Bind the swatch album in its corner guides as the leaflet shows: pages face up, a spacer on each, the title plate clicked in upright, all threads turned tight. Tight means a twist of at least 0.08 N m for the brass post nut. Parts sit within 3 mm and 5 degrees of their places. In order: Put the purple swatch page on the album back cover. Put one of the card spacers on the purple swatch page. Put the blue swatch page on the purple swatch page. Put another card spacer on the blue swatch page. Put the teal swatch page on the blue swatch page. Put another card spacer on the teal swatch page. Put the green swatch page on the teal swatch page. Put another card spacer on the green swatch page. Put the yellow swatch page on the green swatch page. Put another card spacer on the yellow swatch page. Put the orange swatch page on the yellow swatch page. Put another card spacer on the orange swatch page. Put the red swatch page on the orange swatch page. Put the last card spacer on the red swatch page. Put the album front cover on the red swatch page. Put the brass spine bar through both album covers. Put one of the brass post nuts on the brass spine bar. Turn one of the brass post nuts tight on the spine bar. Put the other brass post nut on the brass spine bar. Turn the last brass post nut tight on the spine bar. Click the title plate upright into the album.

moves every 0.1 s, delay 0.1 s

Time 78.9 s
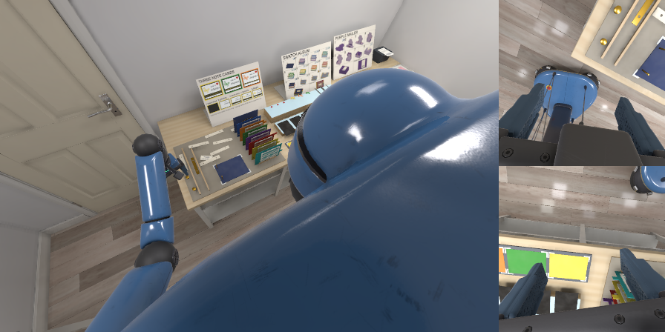C559 R590681394500600500428500430094e553640325 L426672335500600500572500570094e441636260 E455559

hold
B501498499
B503492496
B506483492
B510475488
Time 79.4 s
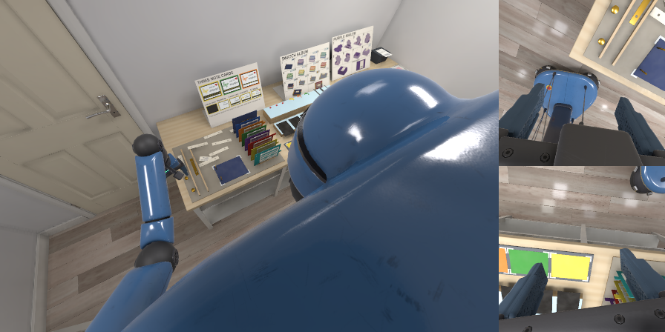C559 R590681395500600500428501430094e555640327 L426671335500600500572499570094e442636262 E455559

B513468484
B515461481
B516454478
B518449475
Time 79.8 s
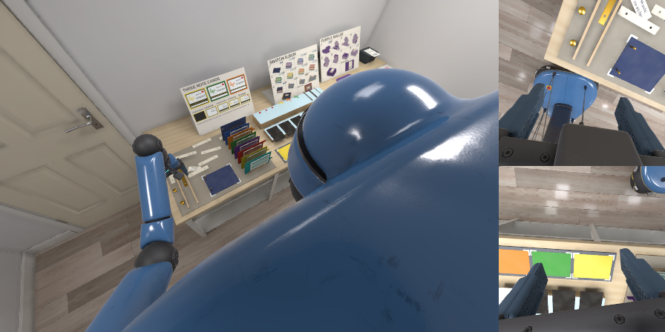C559 R590681394500600500428500430094e552640323 L426672335500600500572500570094e440636257 E455559

B520444473
B522441471
R501501501 L501500501 B522438469
B523437469
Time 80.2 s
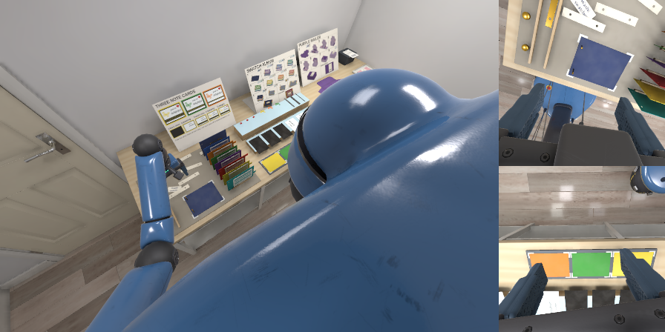C559 R590681394500600500428500430094e551640323 L426671335500600500572500570094e440636256 E455559

B523436469
B523436469
B522438469
B521441471
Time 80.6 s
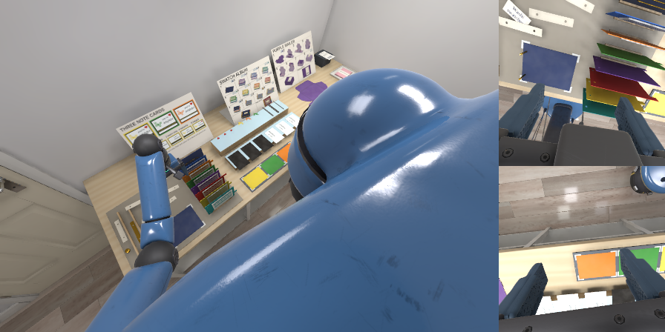C559 R590682394500600500428500430094e551640321 L426672334500600500572500570094e440636255 E455559

B520444473
B519449475
B517455478
B514462481
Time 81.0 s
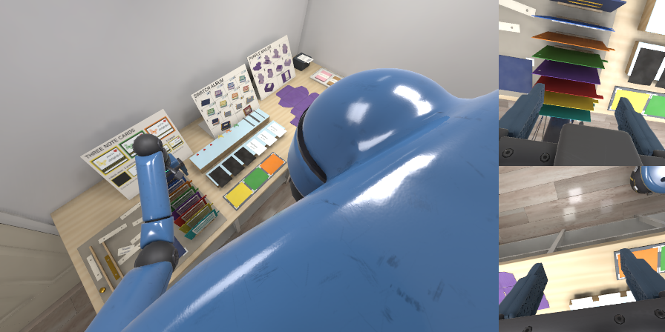C560 R589682394500600500428500430094e551639322 L426672334500600500572500570094e439636256 E455559

B512469484
B509476488
B506484492
B503492496
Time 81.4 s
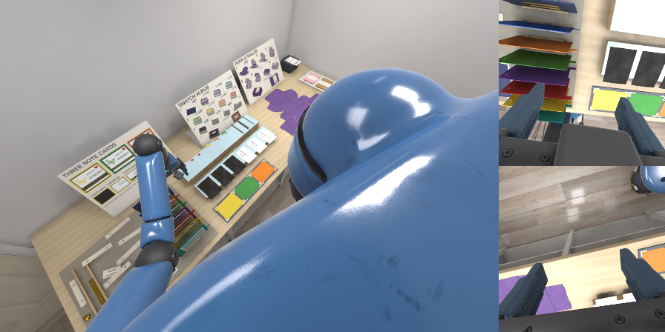C560 R589682394500600500428500430094e552639323 L426672334500600500572500570094e440636258 E455559

hold
hold
hold
hold
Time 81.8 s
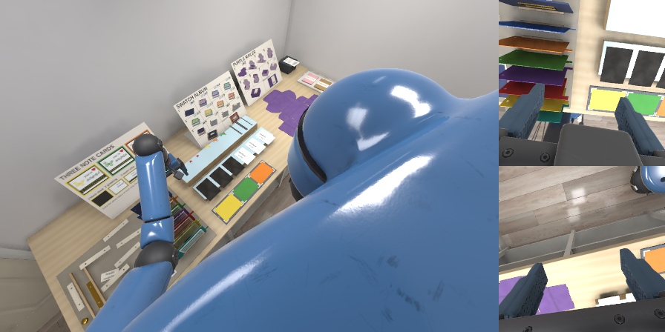C559 R590681394500600500428500430094e554640325 L426672335500600500572500570094e442636260 E455559

hold
hold
E509500
E533499
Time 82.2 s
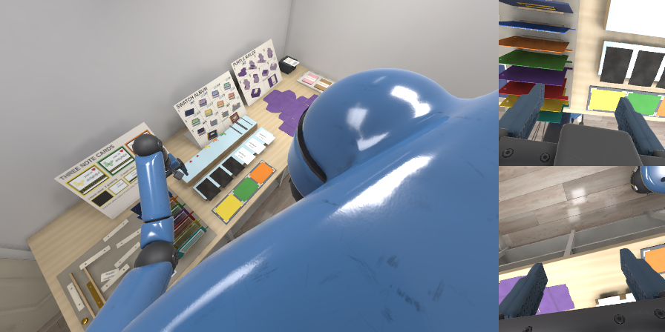C559 R590682394500600500428500431094e553640324 L426672335500600500572500569094e441636259 E455559

E565498
E598497
E622496
E634496
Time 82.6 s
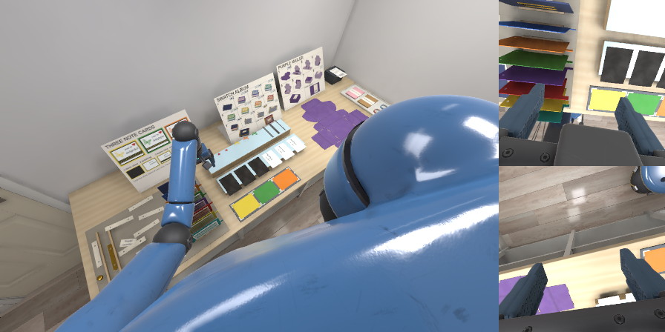C559 R642682350500600500408500462094e583640299 L468672355500600500592500538094e455636279 E477558

E631496
E615496
E586497
E550498
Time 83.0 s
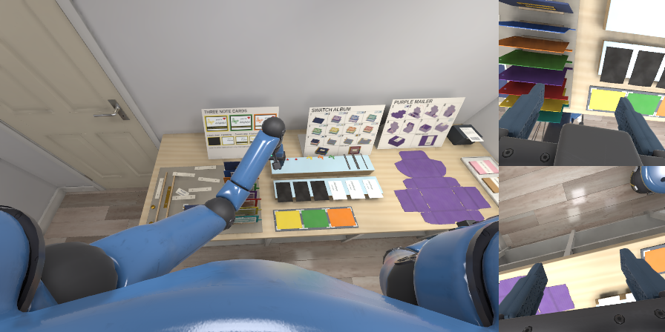C558 R680682271500600500400500509094e604640253 L528672356500600500600500491094e481636295 E504558

hold
hold
hold
hold
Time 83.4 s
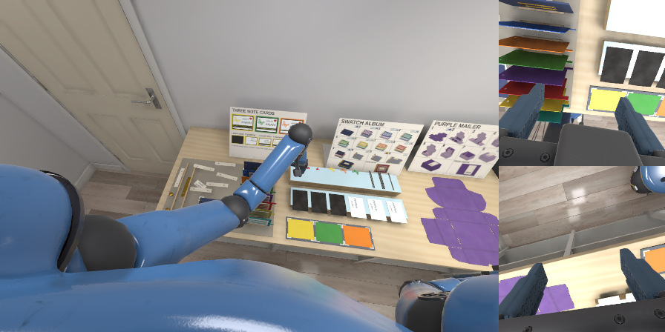C558 R683682249500600500402500521094e605640240 L542672351500600500598500479094e489636297 E511557

hold
hold
R497500508501502500460 L492502502500503500500
R494501519503504500460 L482506505500507500500
R489502532505507501460 L470511508500511500500
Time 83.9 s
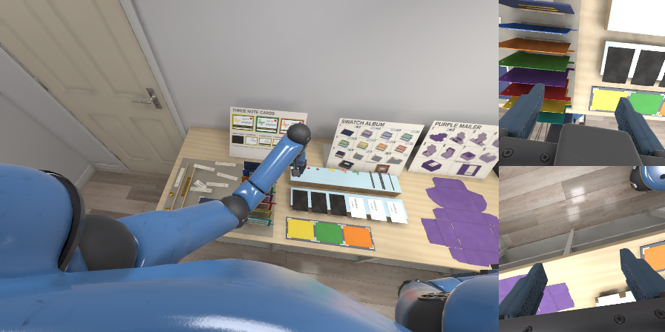C557 R682682251500600501403500523094e605640241 L540673352500600500597500476094e488637297 E511557

R483502544506510502460 L459514509500515500500
R479502549506511503460 L453515509500518500500
R477502550507512503460 L452515507500518500500
R474502549507512504500 L452514503500518500500
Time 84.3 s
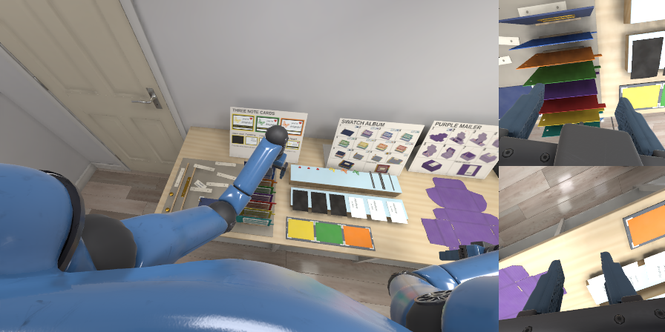C558 R675683271498599510407494537041e601642245 L522679356500600500588500453094e478642294 E511557

R472501547507512505500 L453513500500518501500
R471500545507512506500 L454513498500518501500
R468500544506511508500 L455512496500519500500
R466499543505511509500 L455511493500519500500
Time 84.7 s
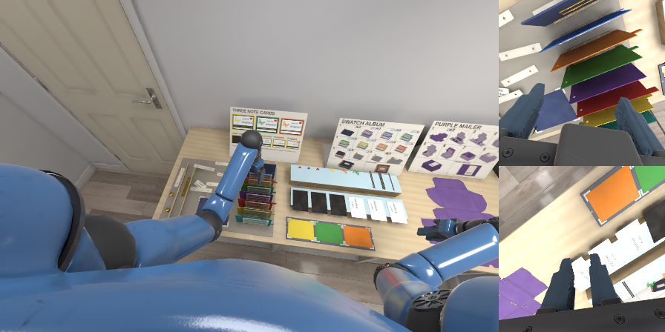C558 R663684292493598521417483553023e595645250 L501685356500600500572500431094e467648289 E511557

R463499541505511509500 L456510491500518501500
R461498539505511509500 L458510489500518501500
R460497537504511510500 L459509486500518501500
R457497534503511511500 L460507484500518500500
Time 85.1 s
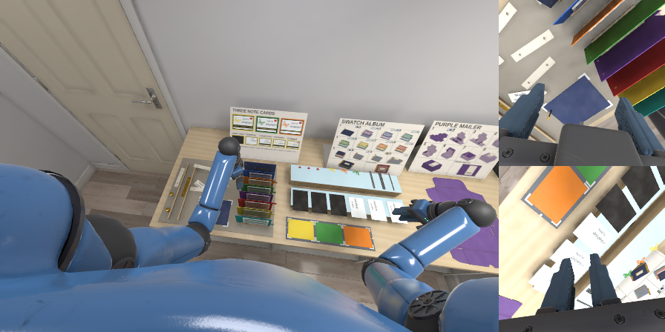C558 R646683310484594529430468564023e589647253 L482690352500600500549500413094e458652280 E511557

R455497532502510512500 L462506482500519500500
R454496529501510513500 L464506480500519501500
R453495527500510514500 L465505479500518501500
R451495525499510514500 L467504478500518500500
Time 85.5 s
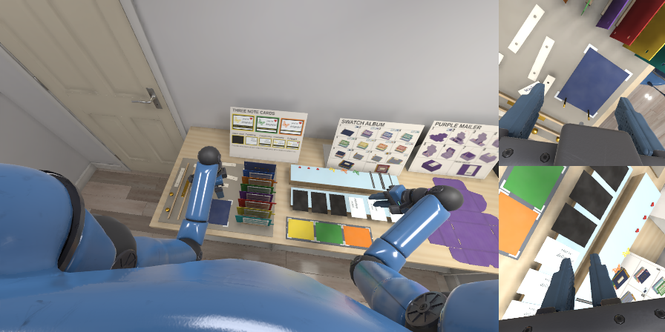C558 R626682325472590535449456574023e583648255 L465692344500600500522500403094e452654269 E511557

R450494522498509514500 L469503476500519500500
R449493519498509515500 L472502475500518501500
R448493516496509515500 L475502476500516501500
R447492513495508515500 L482501482500513501500
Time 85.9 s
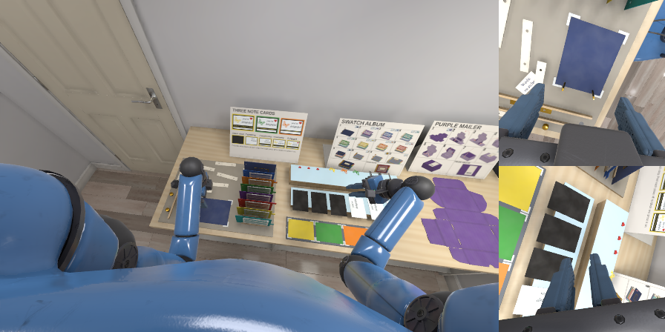C558 R603679334458583536471450581023e576650256 L451694333500600500495500400094e450655257 E511557

R447492510494508516500 L489500488500508501500
R448491507493507516500 L495500494500504500500
R448491504492506515500
R449491501490506514500
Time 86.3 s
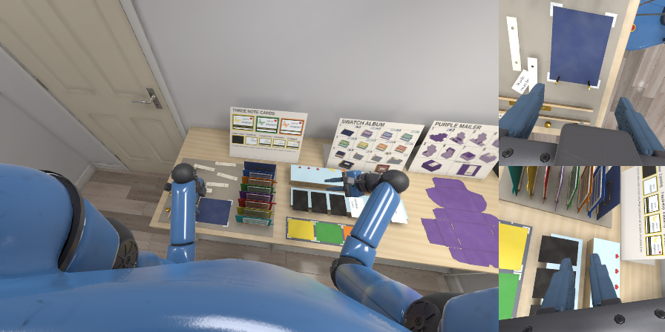C558 R580676339444576534492454589023e570652255 L447694329500600500484501401094e450655252 E511557

R450490498489506514500
R452490495489505514500
R453490493488504514500
R454489490487503513500
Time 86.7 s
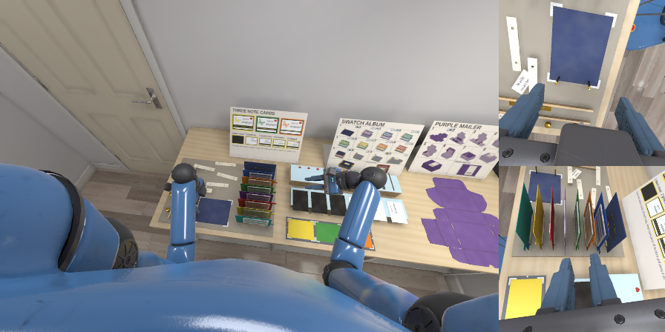C558 R557671337431568527508470595023e565653253 L447694329500600500484500401094e450655251 E511557

R457489489487503512500
R463490489488503510500
R470492489490502508500
R482495493494501505500
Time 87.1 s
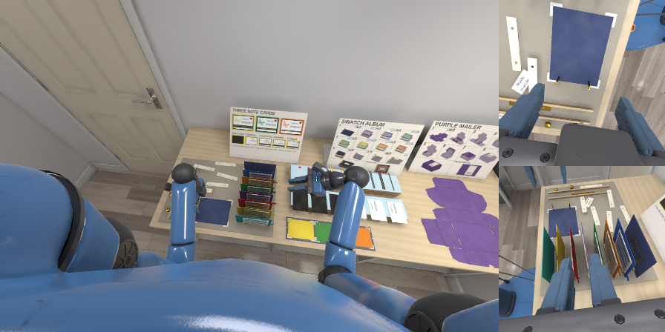C558 R539667333422560518516491598023e561654250 L447694329500600500484500401094e450655251 E511557

R493497497497500503500
R498499499
hold
hold
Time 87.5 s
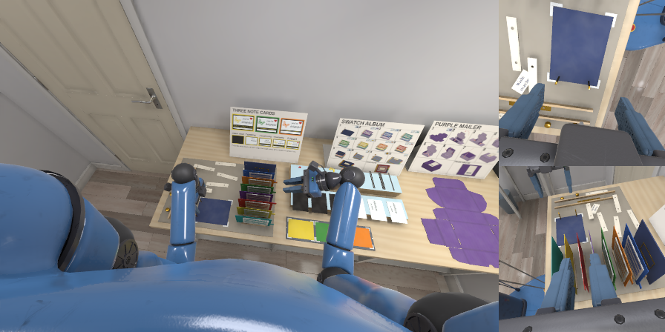C558 R536666332420557516516496599023e560654249 L447694329500600500484500401094e450655252 E511557

hold
R500502500 L499501500
R500508500e500508500 L500507500e500508501
R500515499e500517500 L500516500e500517501
R500522500e500521499 L500522500e500521500
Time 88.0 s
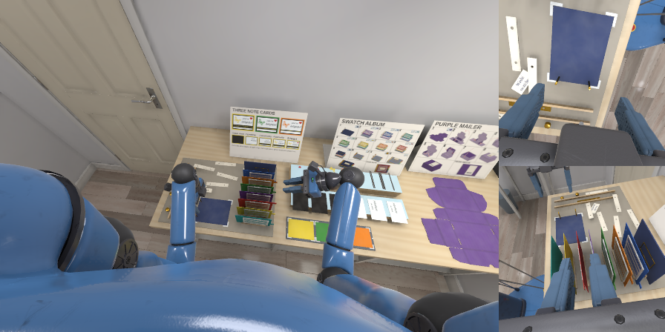C558 R536667332420557516516496599023e560654249 L447694329500600500484500401094e450655252 E511557

R500526500e500520499 L500526500e500520499
R500523500e500520499 L500523500e500520499
R500520500e500520500 L500520500e500520500
R500519500e500520500 L500519500e500520500
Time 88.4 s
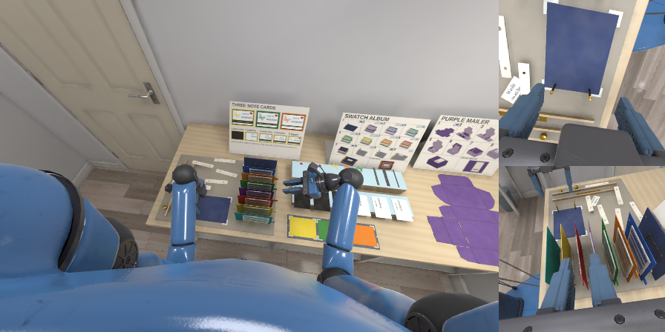C558 R536668332420557516516496599023e560655248 L447696329500600500484500401094e450656251 E511557

R500518500e500520500 L500518499e500520500
R500514500e500520501 L500514500e500520502
R500507500e500514502 L500507500e500514502
hold
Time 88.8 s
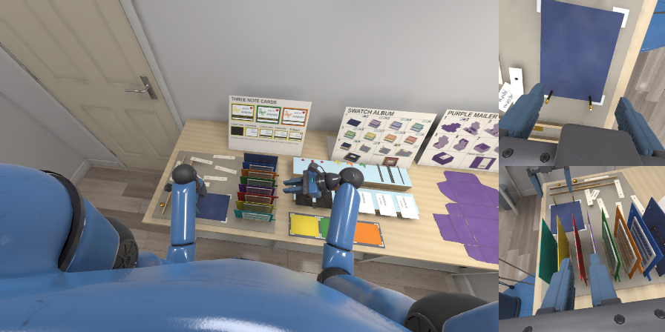C558 R536667332420557516516496599023e560654249 L447695329500600500484500401094e450655251 E511557

hold
hold
hold
R500506505 L501498504502501499500
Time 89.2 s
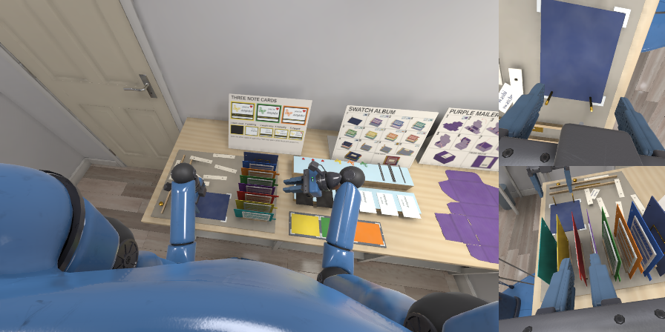C558 R536666332420557516516496599023e560654249 L447694329500600500484500401094e450655252 E511557

R500513511500499500500 L503494510505503498500
R500521515500498500500 L505489518509506496500
R499528516500498500500 L506485524512507494500
R498528510 L506481525514508494500
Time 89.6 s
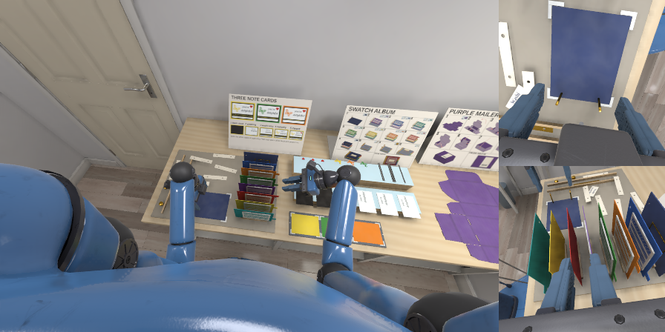C558 R536671336419557514515496599023e561653252 L448691333504600508479509403094e450655252 E511557

R498522504 L506478526515508494500
R498514500 L506476525516508494500
R499506499 L505475524516508495500
R500502500 L505473524516508496500
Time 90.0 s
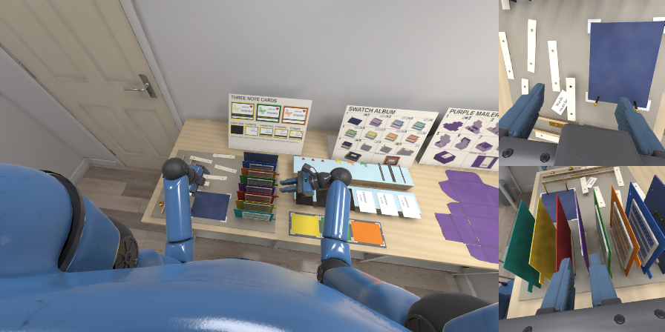C558 R535682339419557513514496599023e561653254 L451680346517593531468535412094e450655255 E511557

L504473522516507496500
L503477517513505497500
L502483512510504498500
L501491507506502499500
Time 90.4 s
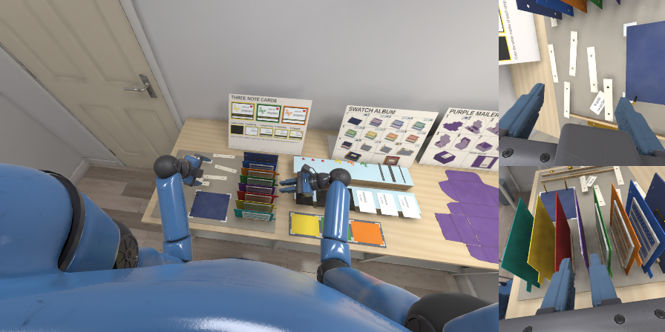C558 R535682339419557514514496599023e561653254 L453670354525585547463553424094e450655256 E511557

L500497502
hold
hold
R497501501
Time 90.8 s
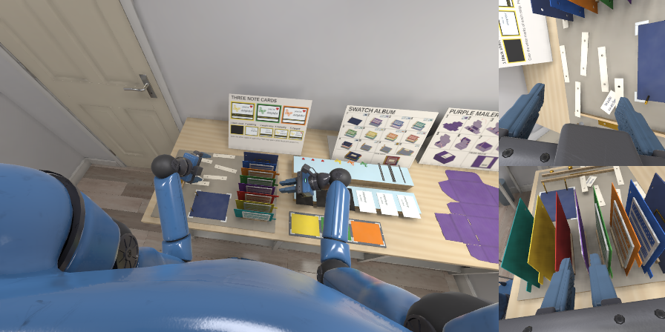C558 R535682339419557514514496599023e561653254 L453668356526582551462557427094e450655256 E511557

R494503501
R490507502
R486510503
R483511504
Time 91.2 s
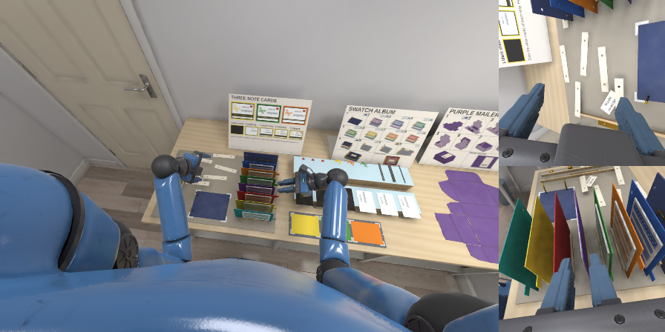C558 R531684340419557514514496599023e560653254 L453668356526582551462557427094e450655256 E511557

R483511503
R484511503
R485511502
R489508502
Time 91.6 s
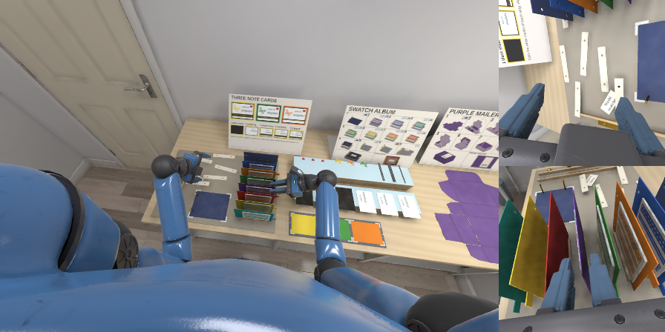C558 R525689341419557513514496599023e559653254 L453668356526582551462557427094e450655256 E511557

R493505501
hold
hold
R500500500501500500477
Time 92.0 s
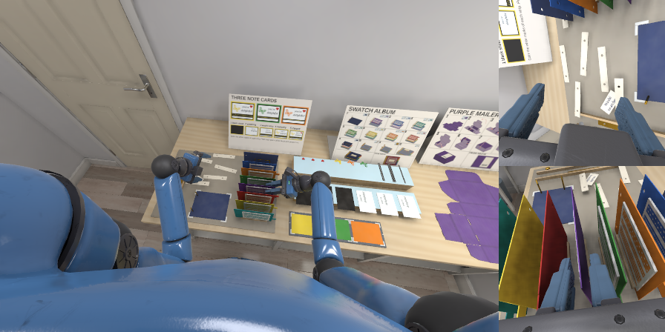C558 R521691342419557514514496599023e558653254 L453668356526582551462557427094e450655256 E511557

hold
hold
hold
hold
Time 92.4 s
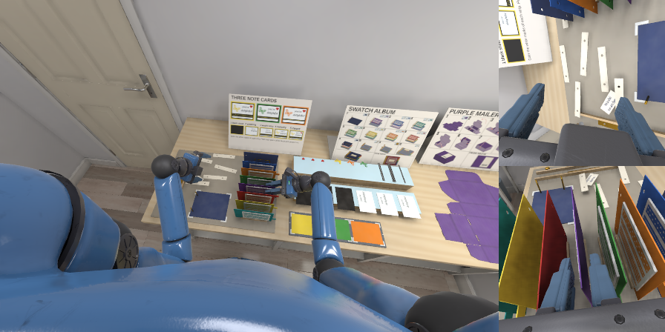C558 R521691342419557514514495599023e558653254 L453668356526582551462557427094e450655256 E511557

hold
hold
hold
hold
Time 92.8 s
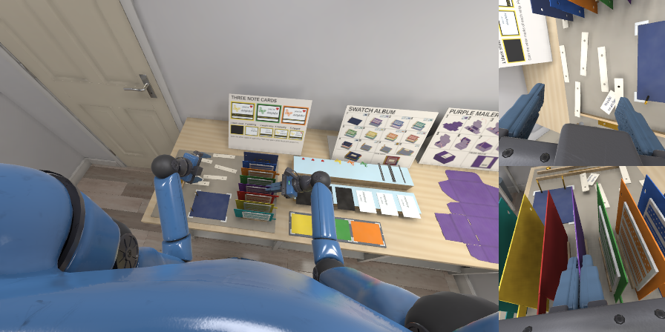C558 R521691341419557513513495599005e558653255 L453668356526582551462557427094e450655256 E511557

R500496500 L501499500500501500500
R500491500
R501482500 L500499500
R501474500
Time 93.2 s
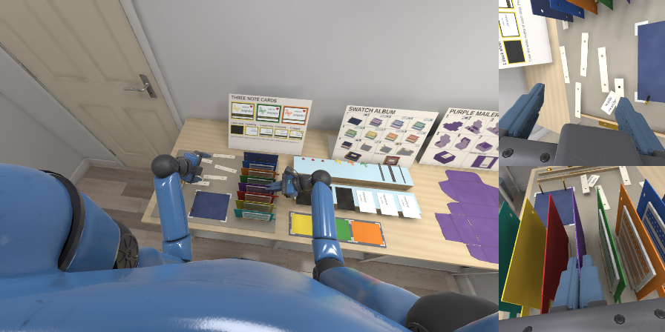C558 R521689341419557513513496599005e558653254 L453668356527582551461557428094e450655256 E511557

R500467500500501500500
R500461500
R500457500
R499457500
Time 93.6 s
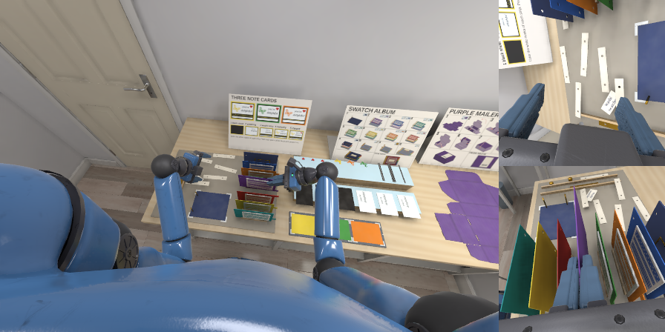C558 R521673342420558515514495599005e558653255 L453668356527582551461557428094e450655256 E511557

R498462501498500501500
R498468502496501502500
R495481502492503503500
R492493503487504504500
